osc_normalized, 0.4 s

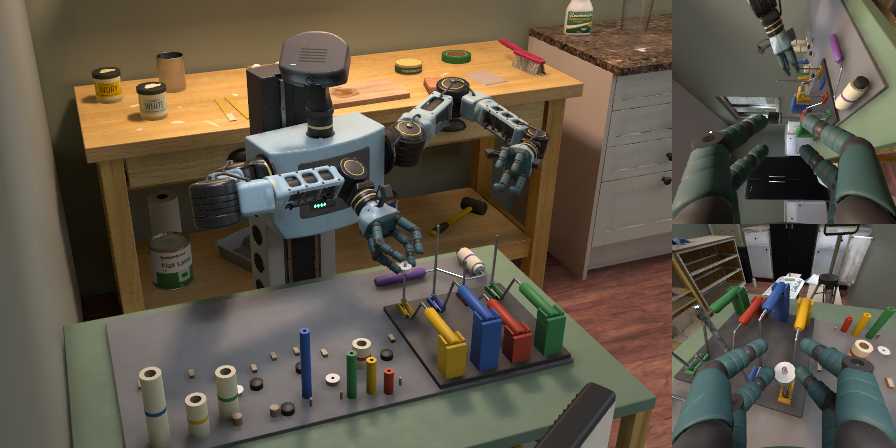R 487 -64 142, 89 4 -45, 4 -100 0, 32, tips 19 -24 131, 19 24 131, -19 20 135, -19 -18 133. L 363 310 177, 49 -87 -1, -2 0 -100, 34, tips 18 26 131, 19 -25 130, -19 -25 131, -19 25 131. Base. Camera 1610 -910 950, -76 46 -46, 53 85 -1

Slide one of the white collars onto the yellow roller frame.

[-0.006, -0.010, -0.278, -0.015, 0.001, 0.000, 0.43, 0.000, 0.000, 0.000, 0.000, 0.000, 0.000, 0.000, 0.000, 0.000, 0.000, 0.000, 0.000, 0.000, 0.000, 0.000, 0.000, 0.000, 0.000, 0.37, 0.000, 0.000, 0.000, 0.000, 0.000, 0.000, 0.000, 0.000, 0.000, 0.000, 0.000, 0.000, 0.000, 0.000, 0.000]
